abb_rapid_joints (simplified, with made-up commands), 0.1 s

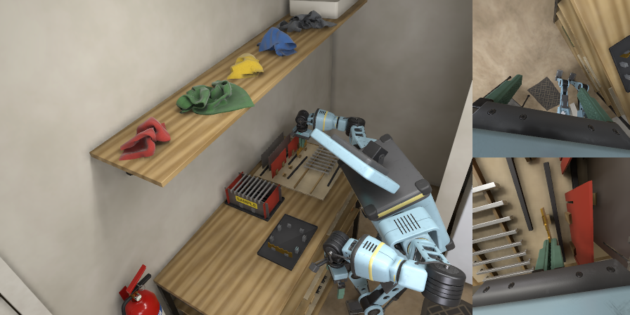R joints 139 116 -107 86 -101 91 -78, 214 -742 901, 3 -2 -100, 75 -66 3, 3. L joints 8 122 32 127 121 -81 48, 365 318 1084, 0 0 -100, 0 -100 0, 110. Torso joints 419. Base. Camera 643 1025 2275, 0 -79 -62, -98 11 -14
T_ROB_R: MoveAbsJ [138.6,115.9,-107.0,86.1,-100.7,91.4,-77.6], v10, fine, tool0;
T_ROB_R: g_MoveTo 2.7;
T_ROB_L: MoveAbsJ [8.4,121.8,31.8,126.6,121.3,-81.0,47.7], v10, fine, tool0;
T_ROB_L: g_MoveTo 110.0;
Set_torso [419.0];
Set_base [0.0,0.0,0.0];

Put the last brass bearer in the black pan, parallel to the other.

T_ROB_R: MoveAbsJ [139.0,116.6,-104.5,91.0,-100.9,95.1,-75.9], v200, fine, tool0;
T_ROB_R: g_MoveTo 0.0;
T_ROB_L: MoveAbsJ [8.2,121.8,31.7,126.6,121.1,-80.9,47.6], v30, fine, tool0;
Set_torso [419.9];
